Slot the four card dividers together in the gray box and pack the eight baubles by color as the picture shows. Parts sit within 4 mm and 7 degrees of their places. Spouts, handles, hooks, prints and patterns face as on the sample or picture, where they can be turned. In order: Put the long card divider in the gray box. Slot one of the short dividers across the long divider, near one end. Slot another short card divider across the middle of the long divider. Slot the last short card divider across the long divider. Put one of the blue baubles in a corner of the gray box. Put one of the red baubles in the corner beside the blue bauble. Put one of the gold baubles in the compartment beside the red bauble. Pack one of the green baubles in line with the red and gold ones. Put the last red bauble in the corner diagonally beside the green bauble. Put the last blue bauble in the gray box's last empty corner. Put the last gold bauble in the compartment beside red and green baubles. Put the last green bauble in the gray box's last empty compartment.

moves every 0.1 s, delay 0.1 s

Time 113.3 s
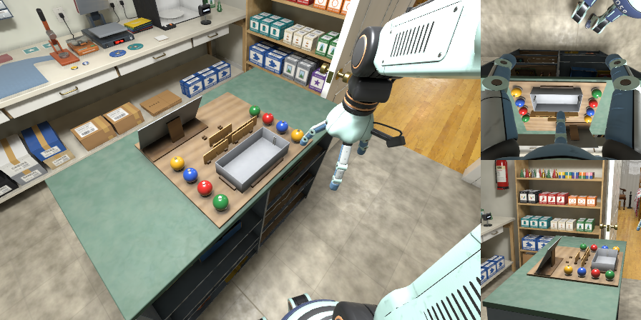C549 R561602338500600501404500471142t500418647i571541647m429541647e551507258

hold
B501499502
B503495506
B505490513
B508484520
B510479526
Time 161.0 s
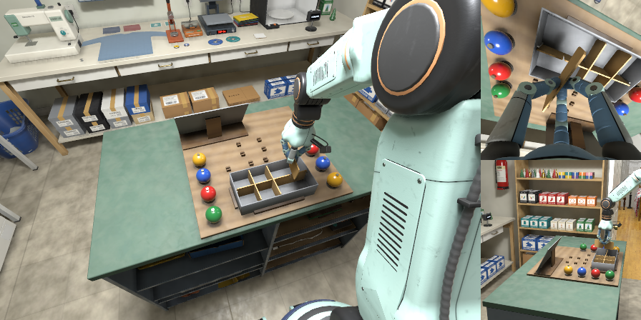C549 R546634365499600504403500477001t500491646i507506645m494505645e549518293

R502507492
R501505497
R500502499
hold
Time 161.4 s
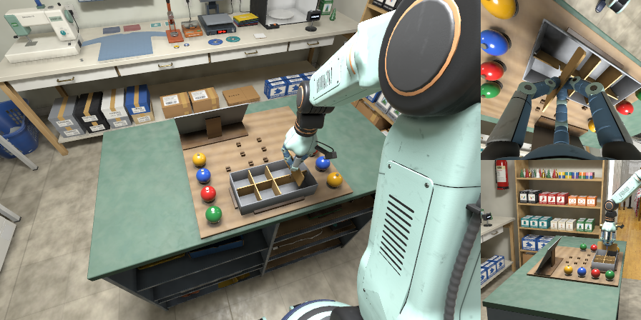C549 R547637361498600504404500471001t500491646i507506645m494505645e550518293

hold
hold
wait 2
R500503501503499496500i493493496m508493495
R501506501505498494500
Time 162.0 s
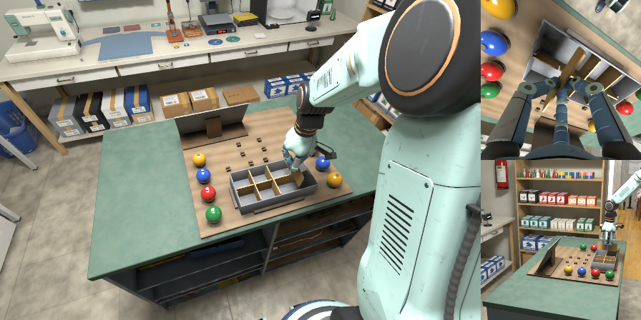C549 R547638362502600507405504470001t500491646i507505645m494505645e549518292

R500508501503499496500
R500509501501500498500i492494495
R501509499
R501507498
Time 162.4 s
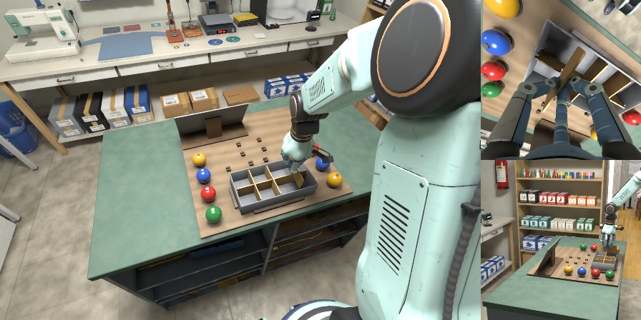C549 R547641362505600508405507469001t500491646i507505645m494505646e548519293

R501506498
R500506500
R499508503496500499500
R499509504493500498500
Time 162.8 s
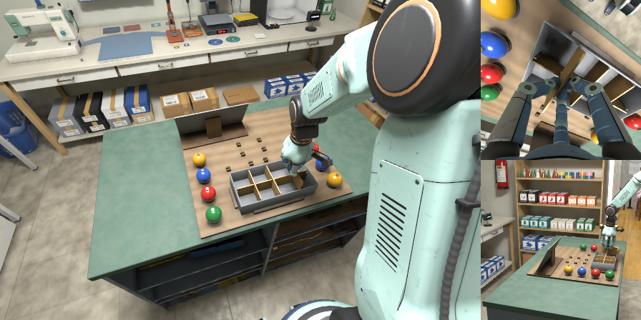C549 R547643362505600506405507469001t500491646i506505645m494505646e548520296

R499510503
R500509501
R500507500
R500505500
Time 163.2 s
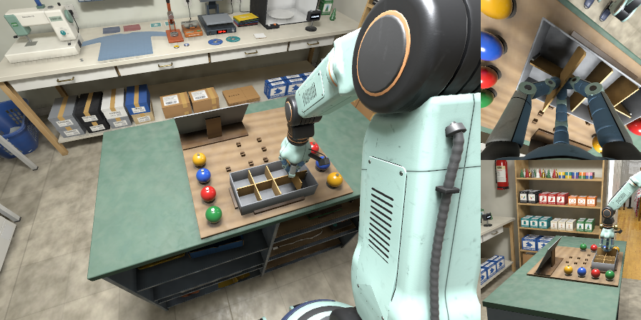C549 R547647363506600502405507469001t500491646i506505645m494505646e547523300

hold
hold
hold
R500501500499500500500t500505498i496497498m504497498
Rt500501500i499500500m501500500
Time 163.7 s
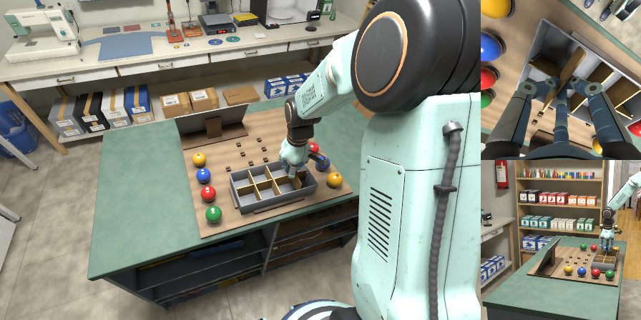C549 R547647362506600502405507469001t500491646i506505645m494505646e547523300

Rt500498500i502501500m498501500
Rt500496500i504502500m496502500
Rt500493499i507503500m493503500
Rt500493500i508503501m492503501
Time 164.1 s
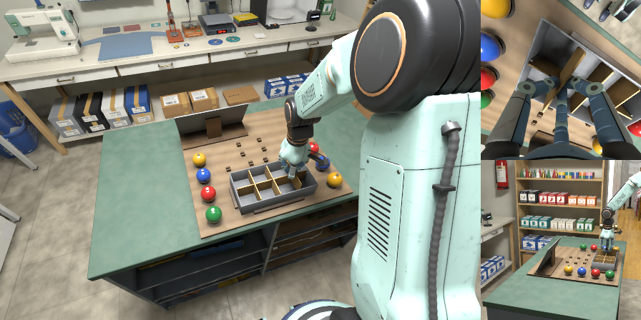C549 R547647362506600502405507469008t500488647i509507645m491507646e547523300

Rt500496500i505501501m495501501
hold
R500495500
R500488500
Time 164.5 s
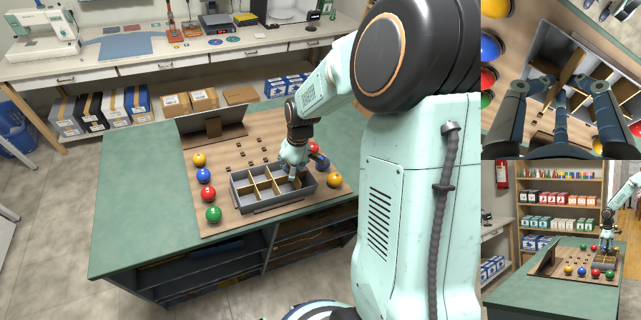C549 R547647362506600501405507469019t500482647i515509646m485509647e547523300

R499483500
R497483499500500502500
R494488498499500504500
R492495497498501505500
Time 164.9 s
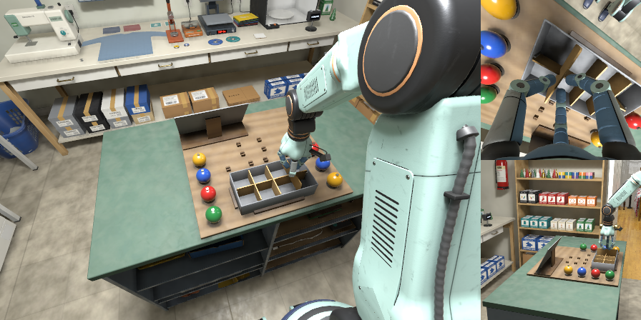C549 R546641362504600502405505469019t500482647i515509646m485509647e548520296

R492504498
R496511499499500502500
R499515499
R500516500
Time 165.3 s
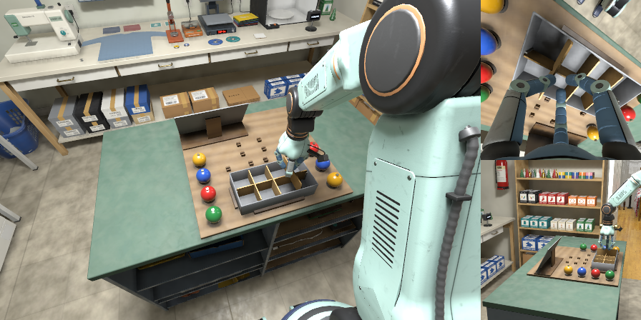C549 R544643361500600500405500469018t500484646i515509646m485509647e548521298

R500515500
R500510500
R500507499t500498501
R500506499
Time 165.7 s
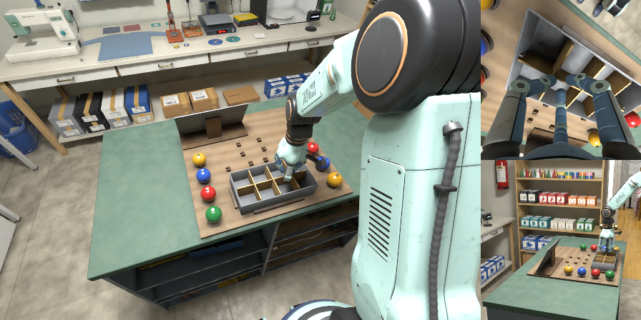C549 R544647361500600500405500469018t500483646i515509646m485509647e548523301

R500505500
hold
Rt500498502
R500502500
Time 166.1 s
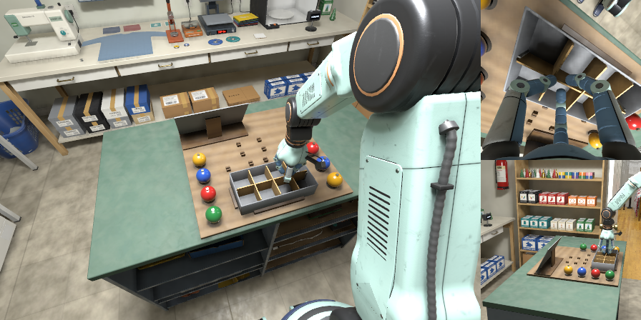C549 R544648361500600500405500469018t500484646i515509646m485509647e547523301

Rt500497502
hold
hold
Rt500496502
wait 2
Rt500496502
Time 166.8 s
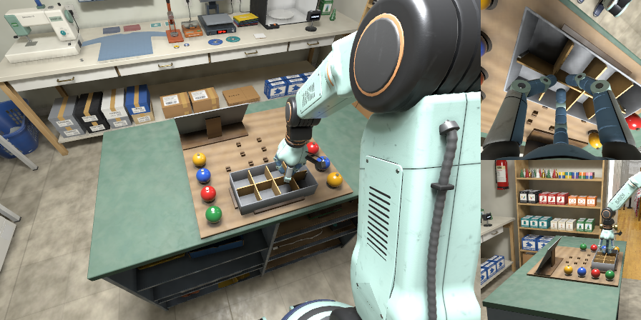C549 R544648361500600500405500469018t500483647i515509646m485509647e548523301

Rt500495501
hold
R501501500
R503493502
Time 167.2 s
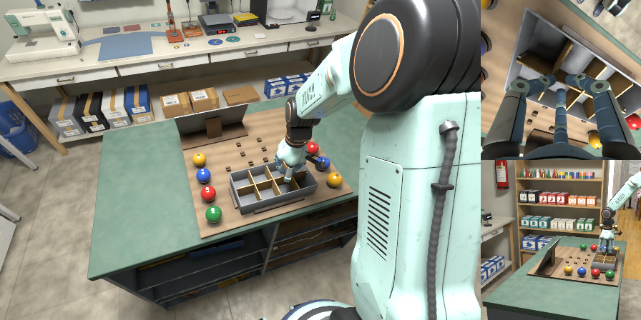C549 R544648361500600500405500469019t500482646i515509646m485509647e548523301

R507486504
R515482508t500500501
R521483511t500503499
R519488510
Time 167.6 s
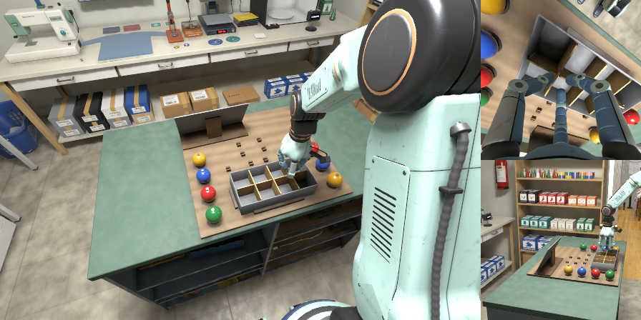C549 R549642364500600500405500469021t500479648i515509646m485509647e550522299

R512494506
R506497503t500501500
Rt500501500
hold
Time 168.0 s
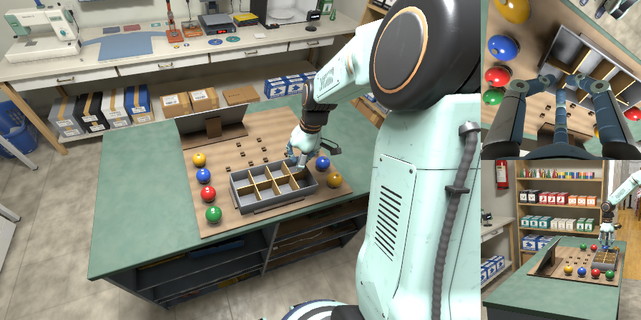C549 R553639366500600500405500469019t500482647i515509646m485509647e551522299

hold
Rt500499500i501500501m499500500
Rt500489504i509506504m490506504
Rt500468506i528516506m472516506
Rt500452503i545526502m455526502
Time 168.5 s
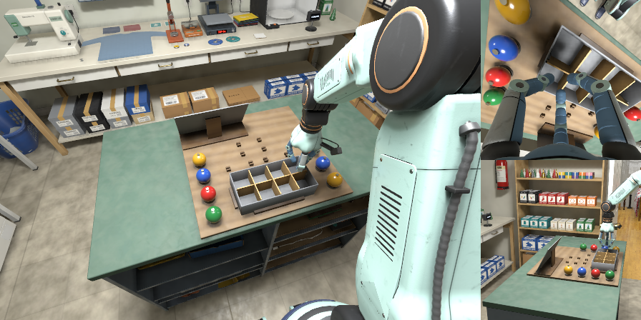C549 R553639366500600500405500469060t500460652i532519652m467519652e551522299

Rt500451496i545526496m455526496
Rt500468494
Rt500483495
hold
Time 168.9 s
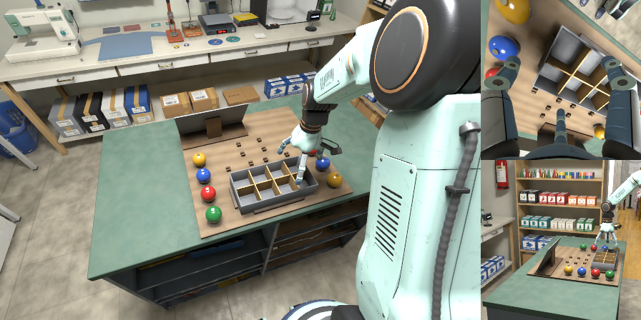C549 R553640366500600500405500469142t500420647i569540648m431540648e551522299

Ri502501499
hold
R501500501t500508501i494497500m505497500
R507500504t500514500i490494500m510494499
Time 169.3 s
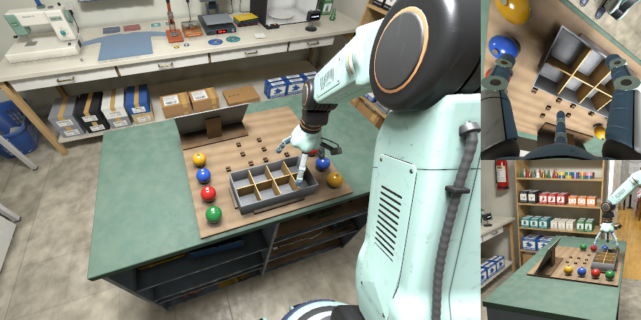C549 R553639366500600500405500469142t500419647i569540647m431540647e551522299

R513501506i490494500
R516501508t500508499i491495499m508495499
R516501509t500506500i491495500m510494500
R517502509t500505500i490494500m511494500
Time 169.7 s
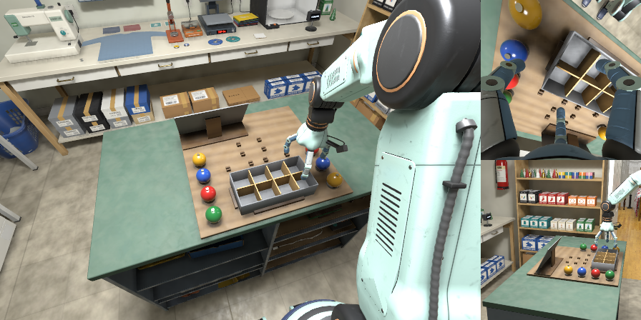C549 R560640369500600499405500469114t500434647i556532647m444532647e554523302

R517501509t500505500i490494500m511494500
R517501509t500506500i490494500m510494500
R517501509t500508500i490494500m511494500
R517501509t500509500i490494497m511494497
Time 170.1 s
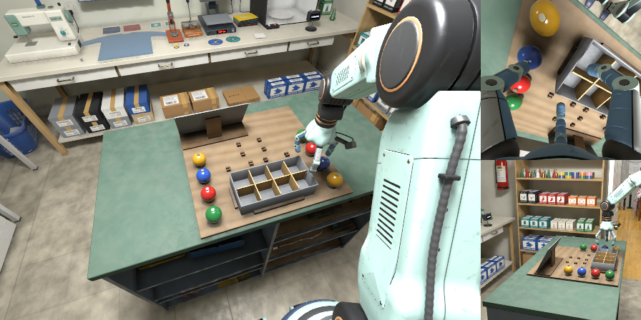C549 R568640374500600500405500469086t500443647i542524647m459524646e557526305

R517501509t500509500i490494493m510494493
R517502508t500509500i490494489m512493487
R517502508t500508500i489494489m510494489
R516502508t500512493i490494492m509495493
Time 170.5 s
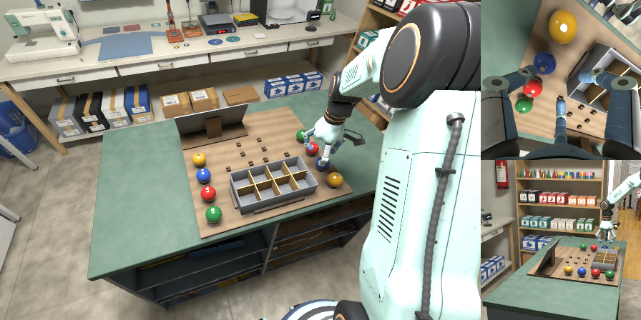C549 R575641377500600500405500469060t500453647i529517636m472516635e560528308

R514503507t500512490i491495497m509495498
R510504506t500512488i490494499m510494500
R507506504t500511492i495497500m504497500
R505507503t500509496i495497500m504498500
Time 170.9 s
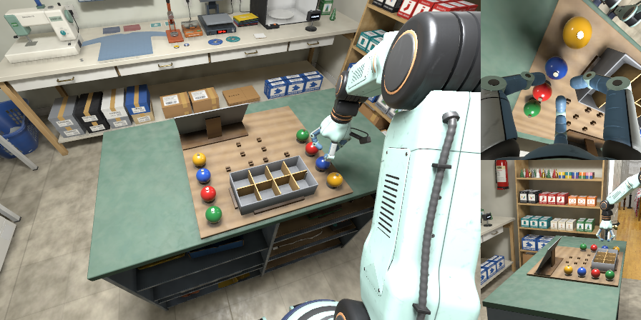C549 R579643379500600499405500469033t500469634i519511633m482510633e563531310

R504507502t500507499
R503507501t500505500
R502508501t500504500
R501509501t500503499i498499499m502499499
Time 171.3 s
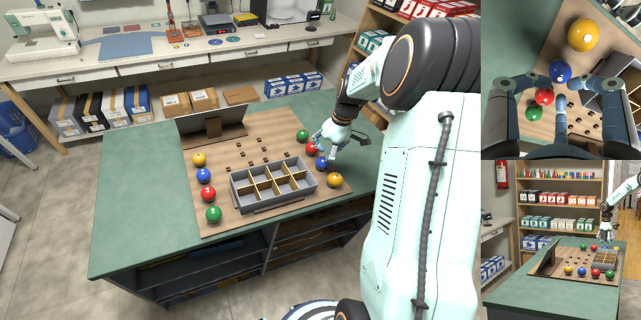C549 R581646380500600500405500469025t500477633i516509633m483510633e564533312

R500509500t500504498i496498497m504497497
R500508499t500501499i499499499m501499499
R500506500t500503499i497499498m503498498
Rt500502501i502501502m498501502
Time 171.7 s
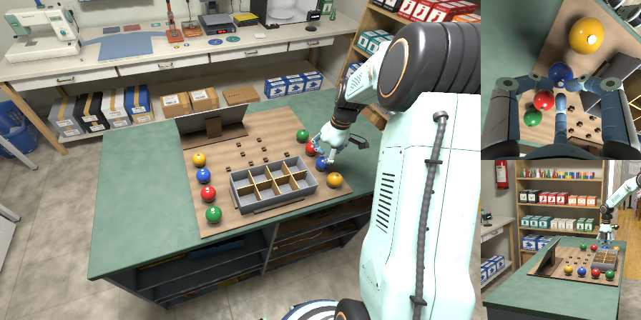C549 R581649380500600500405500469019t500480632i514508631m486508631e564534313

R500501500
hold
Rm499501500
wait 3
R499505500t500505500i495497500m504498500
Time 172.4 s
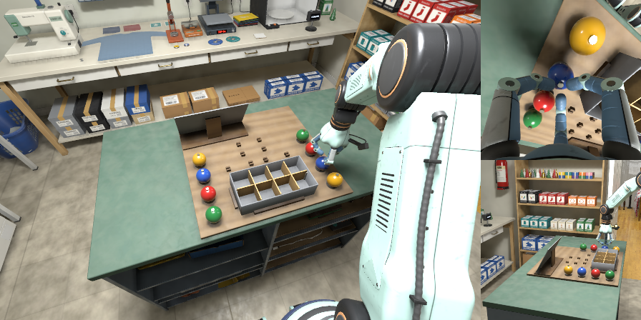C549 R581650380500600500405500469021t500481633i516509633m484509632e564534313

R499508500
R500506501t500505500i495497499m504497500
R500502501t500504500i495497499m504497500
Rt500504500i495497500m504497500
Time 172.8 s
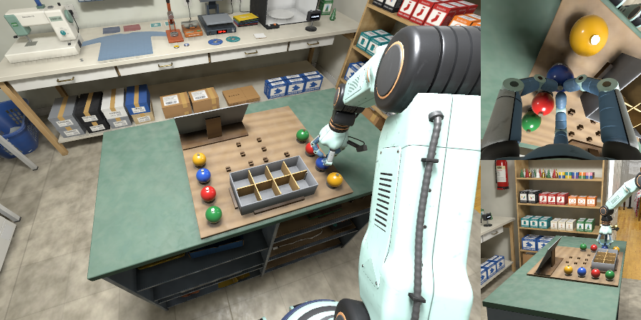C549 R581652380500600500405500469010t500487633i511506633m488507633e564535314

Rt500502500i498499500m504498500
Rt500499500i501500500m505498500
R500500500t500502498i497498497m503499498
R500496500t500504497i494497496m504498496
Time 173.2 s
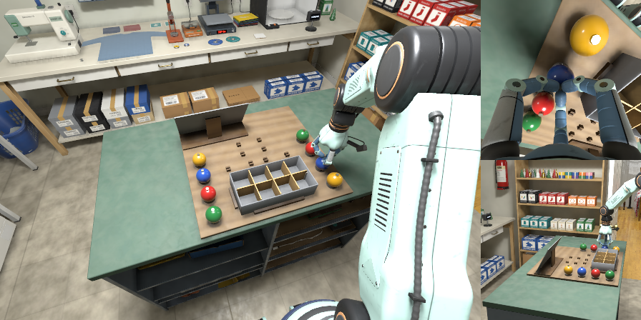C549 R581652380500600500405500469006t500488633i510505633m492505633e564535314

R500490500
R500481500t500504498m503498497
R499473499t500505498i494496496m504497497
R491467497t500505497i493495495m505497496
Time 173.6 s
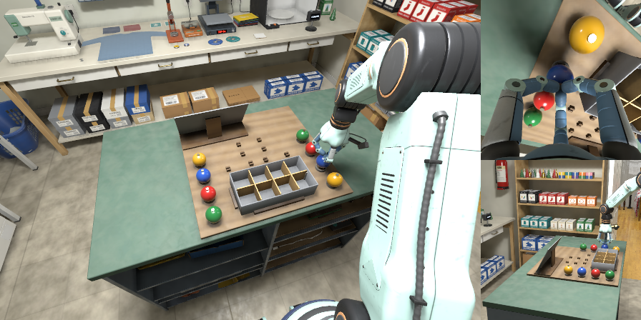C549 R581646380500600500405500469005t500489633i508505633m491505632e563532311

R480465495
R466475491
R456489488
R453498487
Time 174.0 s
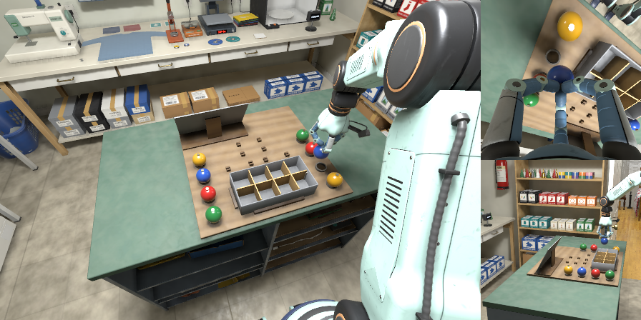C549 R570634377500600500405500469005t500489633i508505633m491505632e557525304

R457503488
R469511491
R482518495
R492518498
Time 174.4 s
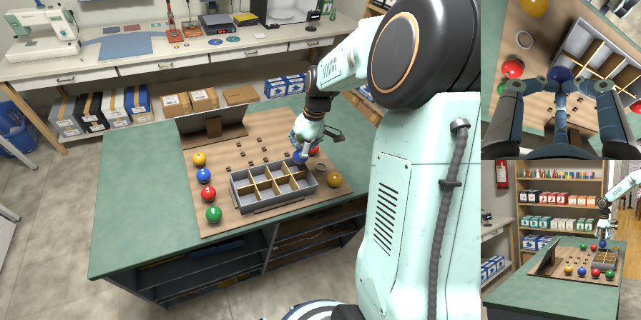C549 R553638373500600500405500469005t500489633i508505633m491505632e552524303

R498513499
R500507499
hold
R500500500
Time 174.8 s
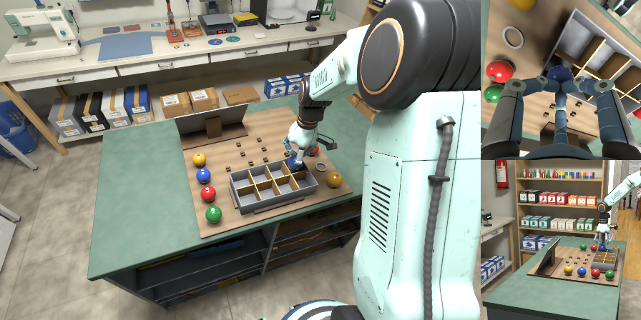C549 R553642372500600500405500469005t500489633i508505633m491505632e551525304

Ri494494494
R500501500
R500507500499500499500
R500513501498500499500
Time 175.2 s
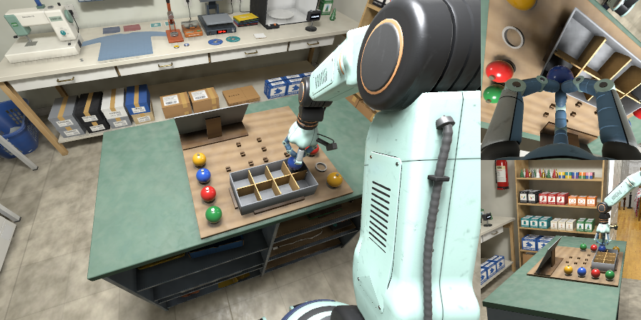C549 R553643372500600499405500469005t500489633i508505633m491505632e551526305

R500516501498500499500
R500517500498500499500
R500514500
R500509500
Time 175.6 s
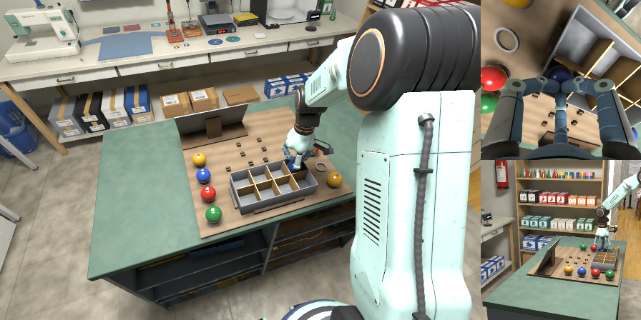C549 R553650372502600496405500469005t500489633i508505633m491505632e551530309

R500504500
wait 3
Rt500503498i497497497m502498498
Rt500501500i499500500m501500500
Rt500498500i502501500m498501500
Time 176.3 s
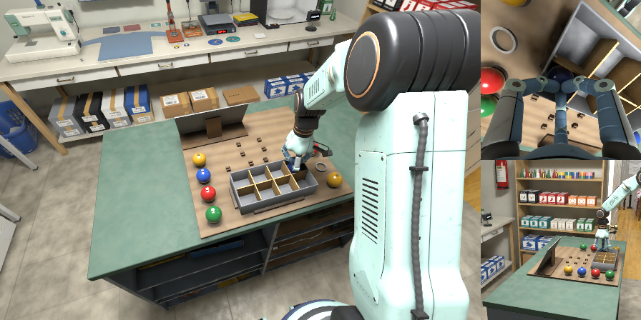C549 R553651372502600496405500469005t500489633i508505633m491505632e551530310

Rt500495500i504502500m496502500
Rt500492500i508505500m493504500
hold
Rt500497500
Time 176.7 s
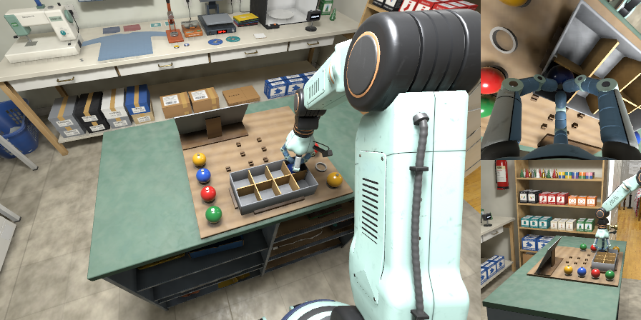C549 R553651372502600496405500469016t500483633i514508633m487507632e551530310

Ri502501500
hold
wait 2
R501494502
R504488505
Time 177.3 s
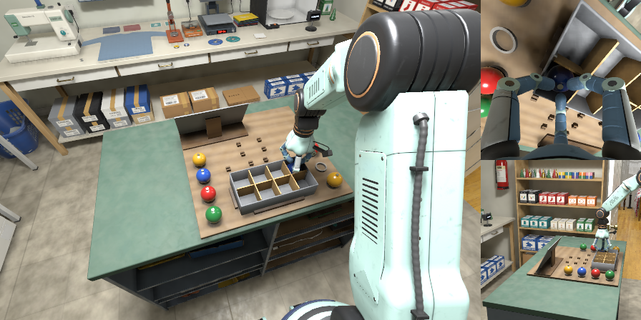C549 R553651372502600496405500469022t500481633i516510633m484509632e551530310

R512488513
R520492522
R526496531501500501500
R529499535502500501500
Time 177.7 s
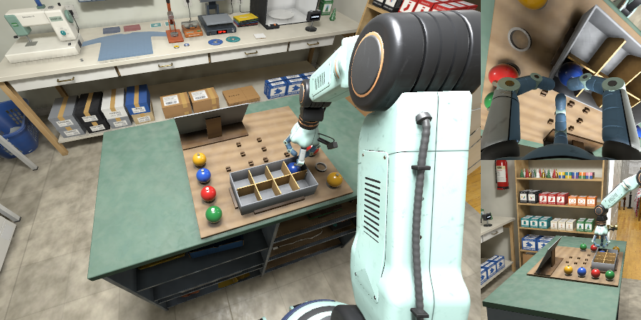C549 R559646380501600496405500469022t500481633i516510633m484509632e555533313

R529501534502500501500
R528502532502500501500
R523504528502500500500
R518507522
